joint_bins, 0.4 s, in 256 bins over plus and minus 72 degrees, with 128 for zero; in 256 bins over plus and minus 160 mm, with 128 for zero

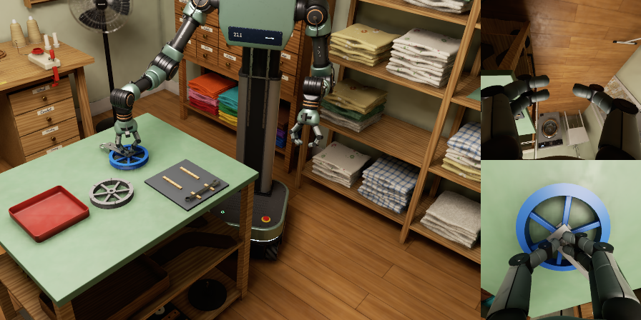R joints 23 25 67 23 -93 49, 522 -433 51, -1 1 -100, 53 -85 -1, 3, tips 0 -10 145, 12 10 146, -12 10 146. L joints -8 12 125 11 -94 -110, 442 272 137, 38 0 -93, 42 89 17, 32, tips 0 25 129, 12 -24 131, -12 -24 130. Torso joints 786. Base. Camera 1990 300 1087, -82 -15 -56, -20 98 4

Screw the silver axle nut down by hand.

129 128 127 128 129 214 0 128 128 128 128 128 128 128 128 128 128 128 128 128 128 128 65 128 128 128 128 128 128 128 128 128 128 128 128 128
